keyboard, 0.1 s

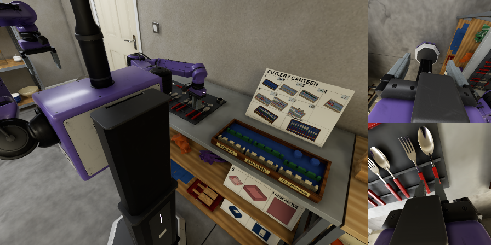R 87 554 898, 1 100 0, 66 -1 -75, 25. L -619 304 788, 0 100 0, 67 0 74, 94. Base. Camera 1486, 2 60 80, 100 -3 0

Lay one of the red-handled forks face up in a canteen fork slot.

R> a2 f4 w3 q1
